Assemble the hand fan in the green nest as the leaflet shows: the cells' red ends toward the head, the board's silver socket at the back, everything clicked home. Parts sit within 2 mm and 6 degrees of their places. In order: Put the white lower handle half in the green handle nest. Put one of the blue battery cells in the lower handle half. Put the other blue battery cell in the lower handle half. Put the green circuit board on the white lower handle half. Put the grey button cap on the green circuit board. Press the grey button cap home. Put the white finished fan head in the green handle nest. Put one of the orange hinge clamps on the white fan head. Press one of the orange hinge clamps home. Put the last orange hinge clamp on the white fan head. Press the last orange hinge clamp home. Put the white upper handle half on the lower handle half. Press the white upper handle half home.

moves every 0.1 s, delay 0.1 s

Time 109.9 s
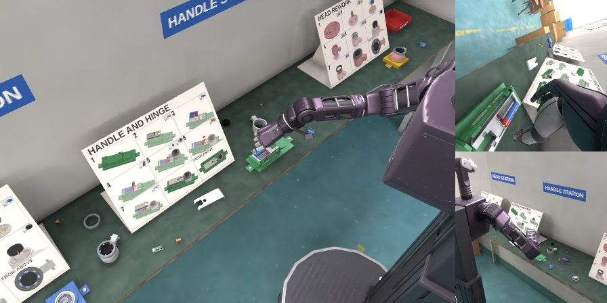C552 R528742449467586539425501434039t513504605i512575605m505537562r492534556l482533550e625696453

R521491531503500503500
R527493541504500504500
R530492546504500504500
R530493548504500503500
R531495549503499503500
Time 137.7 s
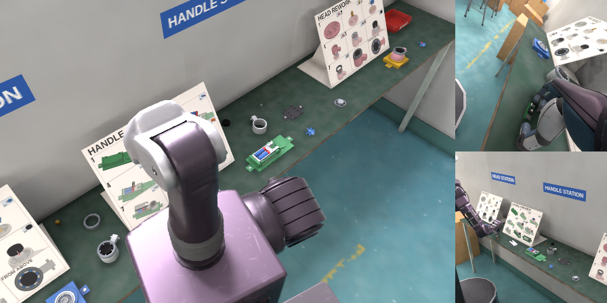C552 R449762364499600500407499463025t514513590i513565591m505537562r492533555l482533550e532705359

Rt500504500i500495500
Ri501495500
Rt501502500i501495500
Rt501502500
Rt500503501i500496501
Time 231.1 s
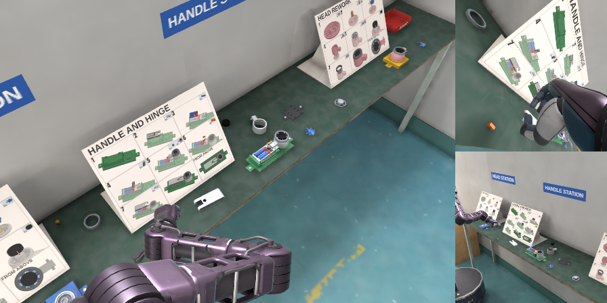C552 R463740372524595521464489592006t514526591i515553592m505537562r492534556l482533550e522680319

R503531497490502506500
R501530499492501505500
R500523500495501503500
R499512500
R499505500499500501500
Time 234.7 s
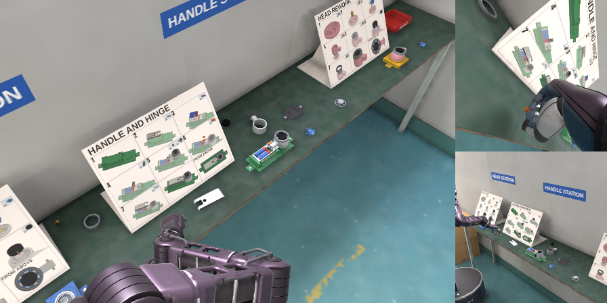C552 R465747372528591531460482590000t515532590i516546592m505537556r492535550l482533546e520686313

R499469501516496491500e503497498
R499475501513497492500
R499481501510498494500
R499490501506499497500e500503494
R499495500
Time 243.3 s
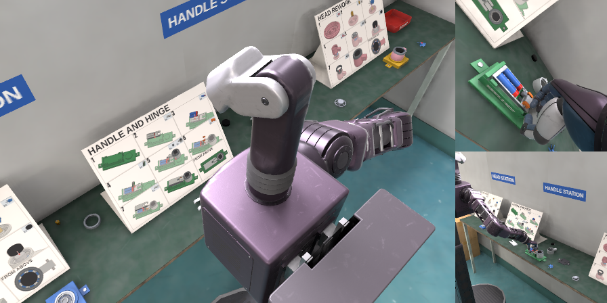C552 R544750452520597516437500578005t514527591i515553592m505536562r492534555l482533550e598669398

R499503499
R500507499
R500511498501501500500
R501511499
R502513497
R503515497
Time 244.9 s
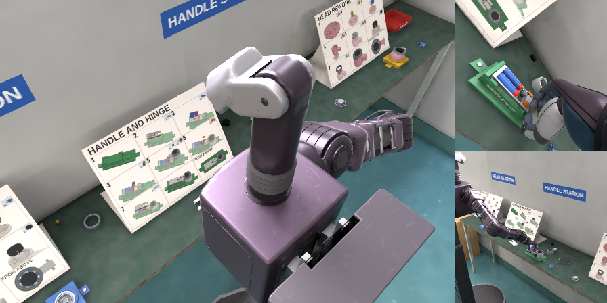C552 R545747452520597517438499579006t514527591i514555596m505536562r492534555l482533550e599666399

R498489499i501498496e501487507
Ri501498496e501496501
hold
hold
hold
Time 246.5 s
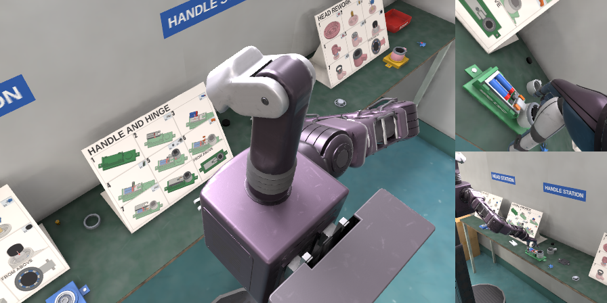C552 R544743451520597516438500579056t513493604i512586605m505536562r492534555l482533550e600662400

R490488492497500510500t500515501i500487501
R482492485496500513500t500504500i500497500
R476494481495500516500t501516499i501483499m500500499r500500499l501500499
R473495478494501518500t500502500i500496500m500500501r500500501l501500500
R472495478494501519500t500504500i500497500
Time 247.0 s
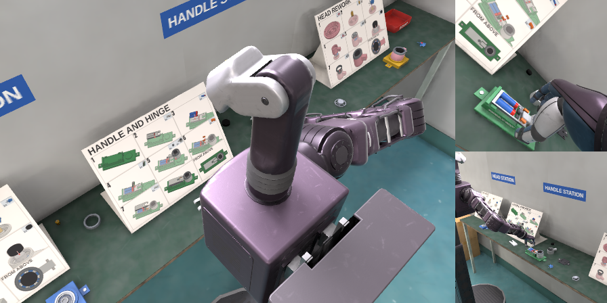C552 R536739445498600509439492579024t513514604i513566605m505536562r492534555l482533549e602660398

R471495477494501519500t500494500i500505500r500500501l500500501
R472495478494500519500
R471495477494501519500t500497500
R468497474494501517500
R463499471494501515500
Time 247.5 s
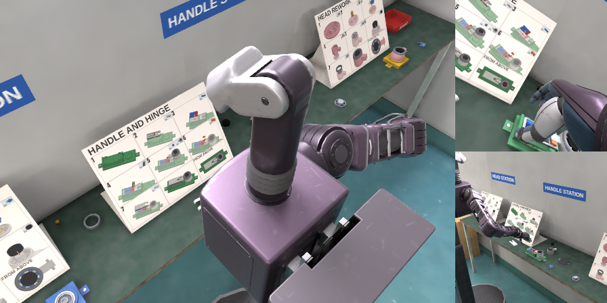C552 R521736433468595499445482582033t513508604i513570605m505536563r492534556l482533550e603670389

R457501468494501509500
R454504466494501502500
R453505466495501496500e472536497
R453507466495501493500
R455509467495501491500
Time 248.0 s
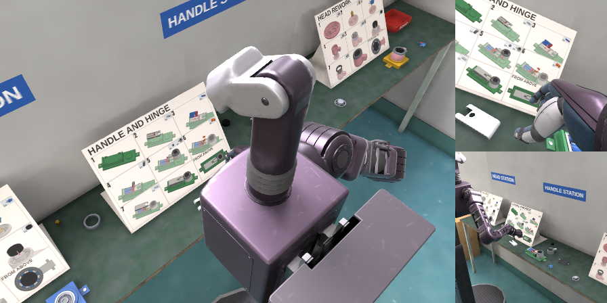C552 R500738417465593491447488584033t513508605i513571605m505536563r492534556l482533550e592688385

R460512470495501491500
R472520480496500492500
R485527489497500493500
R494527496499500495500
R498521499499500496500
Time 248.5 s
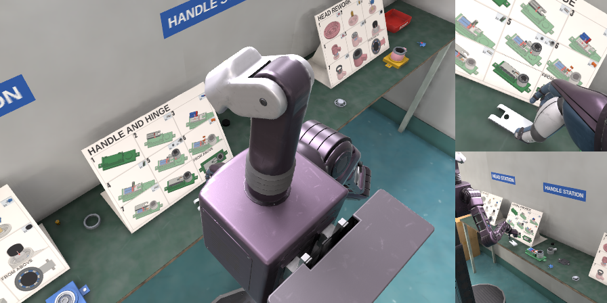C552 R489748408477596486447499585033t513508605i513571605m505536563r492534556l482533550e578700381

R499511500
hold
hold
R500500499
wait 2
R498505499501500500500
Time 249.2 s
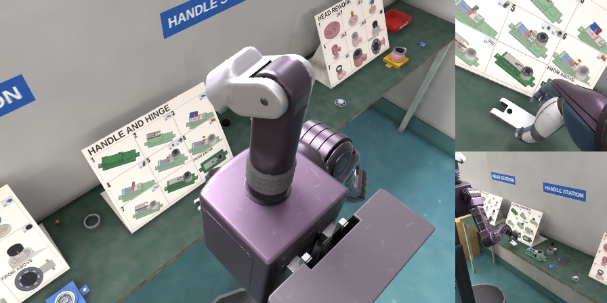C552 R489751408478597486447501585033t513508605i513571605m505536563r492534556l482533550e577701381

R497511499
R496515498
R496516499501501500500
R496514499
R497512499
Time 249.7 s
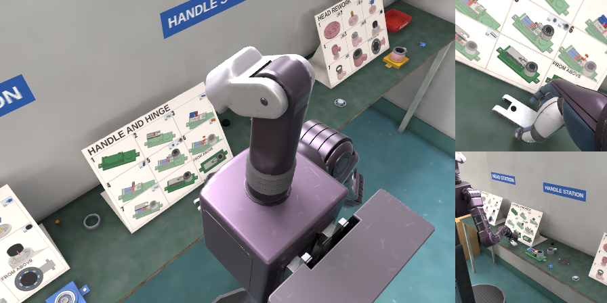C552 R487757408478597487448500585033t513508605i513571605m505536563r492534556l482533550e574703378

R498507499
hold
hold
Rt500505500i500495500
hold
Ri500495500
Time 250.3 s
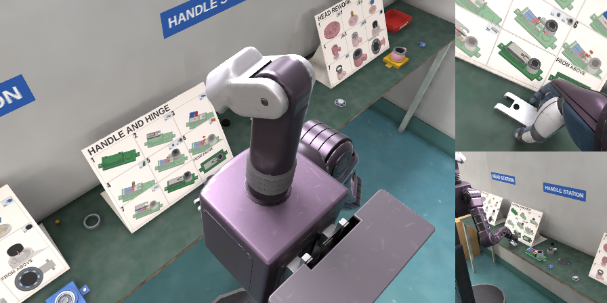C552 R487759407478597487448500585031t512508604i513568605m505536563r492534556l482533550e573703377

Rt500505500i500495500
Rt500505500i499495500
Ri499495500
Rt500501500i500495500
Rt500499500i500495500
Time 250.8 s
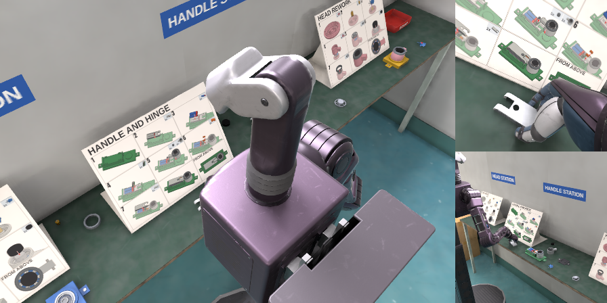C552 R487759407478597487448500585026t513509605i512561605m505536563r492534556l482533550e573703377

Ri500495500
Ri500495500
Rt500501500i500494500
Ri500496500
Rt500506500i501494499m500500499r500500499
Rt501511499i502490497m500500498r500500498l500500498
R500501499t501515499i502487496m500500497r500500497
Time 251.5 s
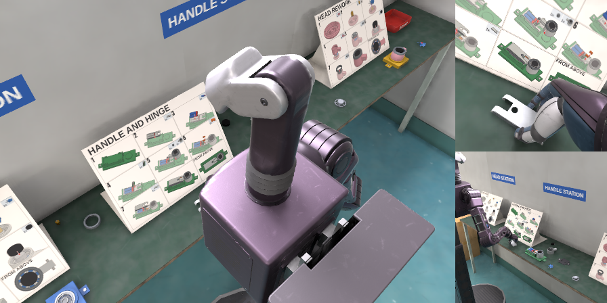C552 R487759408478597487448499585025t513509605i513556606m505536562r492534555l482533550e573703377

R500495499m500500497l501500498
R500488499500499501500t501515498i502487496m500500497r500500498l501501498
R500479499500498503500t500513499i501489497m500500497r500500498
R500471500501496505500t500509499i501492498r500500498l500500498e514488513
R502462501502493508500t500507499i500494498m500500497r500500498l500500498
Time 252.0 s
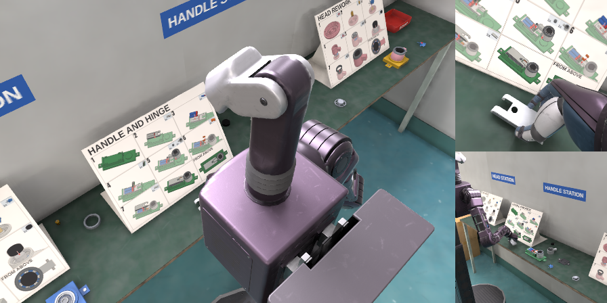C552 R487753407476596487446498584023t513510605i513555606m505536558r492534552l483534547e576701379

R505458503502491511500r500501498
R512467507502489513500t500509499i501492498m500501499l500501499
R519479511501488515500t501510500i502490498m500501499l500501499
R523489513501487516500t501511499i502489497m500501499r499501498
R523492515500487516500t501512499i502488497m500501498l500501499
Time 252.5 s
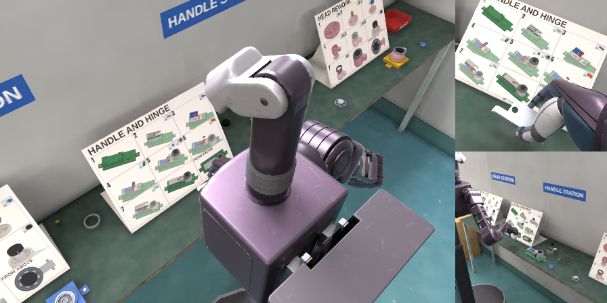C552 R492738410460590484435484574024t512510605i513556606m505537555r492534550l482534545e591686389

R521494514499488515500t501514498i502487496l500501499
R518494512499490513500r500501499l500501499
R514496508499493510500t501512499i501488497m500500499r500501499l500500499
R509497506500495507500t501511499i501490497
R504498503t500507500i500493499m500499500
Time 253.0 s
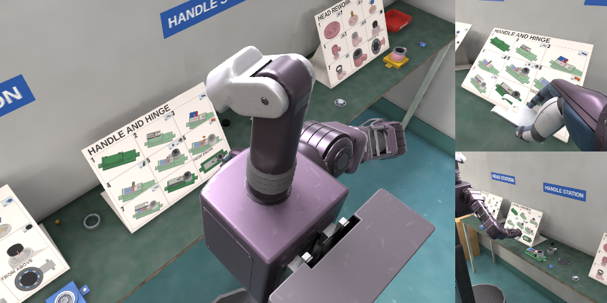C552 R501736416445580475429470563024t513510604i513556606m506538553r491536548l482535543e596673397

Rm500499502r500500501l500499501
hold
Rt501507499i501492498m500500502r500499502l501499502
hold
B499499502
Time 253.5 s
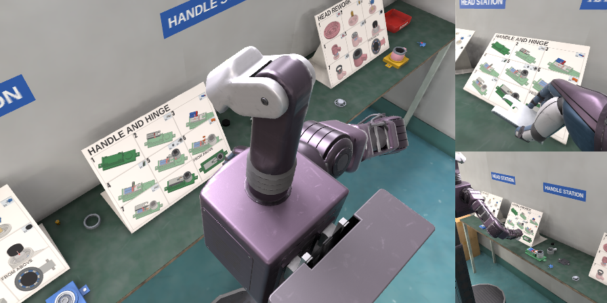C552 R501735417444579475428469562024t513509604i512556606m506537555r492535549l482534545e596673398

B497496507
B494492515
B491488524
B488483532
B485479539
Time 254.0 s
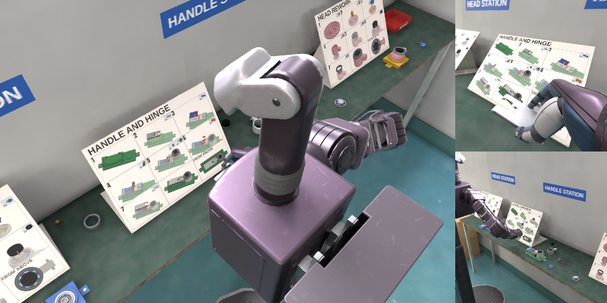C552 R501735416446579471424469557024t513509604i512555606m506537555r492535550l482534545e596673403

B483475547
B480471555
B478468561
B476465566
R500500499 B475461572
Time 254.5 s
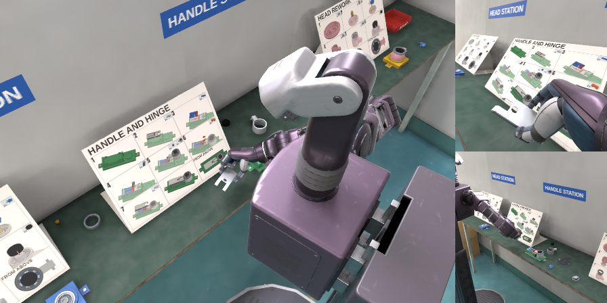C552 R499735412452579461414469541024t513509604i512555606m506537555r492535550l482534545e595673419

B473459576
B472457580
B471455584
B470454585
Rt499508500i501493498m500500501 B470454585
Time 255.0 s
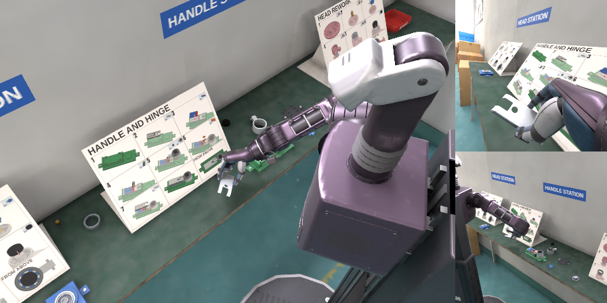C552 R499735407465579449406469515024t513509604i512555606m506537555r492535550l482534545e589673441

B469453587
B470453587
B470454586
B471454584
B472456581
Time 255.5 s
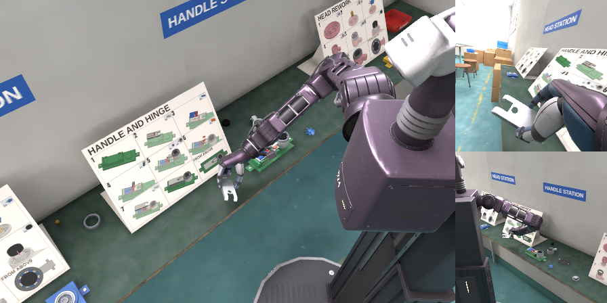C552 R500735401483579441406469485024t512509605i512556606m506537556r492535550l482534545e575673461

B473458577
B474461573
B475464569
B477466564
Rt502508499 B479469557
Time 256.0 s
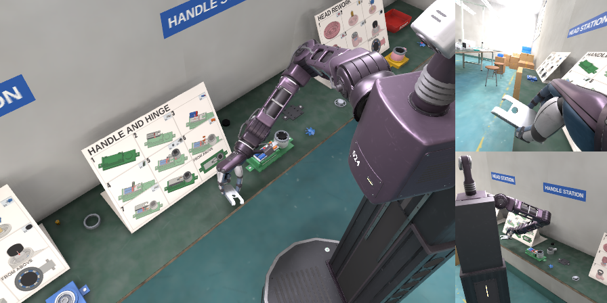C552 R501735397499579438413469462024t512509605i512556606m506537556r492535550l482534545e559673475

B482473551
B484478543
B487482535
B490486527
B493490519
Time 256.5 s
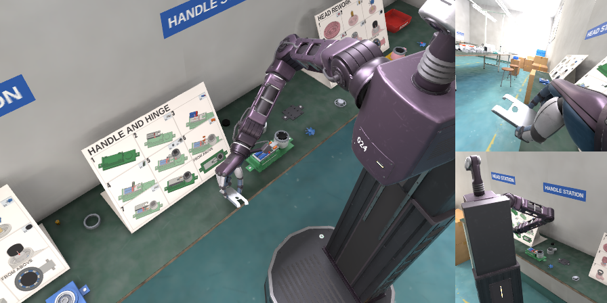C552 R503735395508579439420469449024t513510604i512556606m506537556r492535550l482534545e548673480

B495494511
Rt499507500
hold
hold
hold
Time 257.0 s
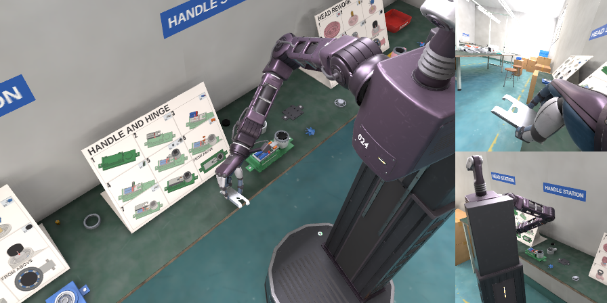C552 R503735395509579439421469448024t512509605i512556606m506537556r492535550l482534545e547673481

hold
hold
hold
R502500502501497500500
R504500506502493501500
R506501511503489501500
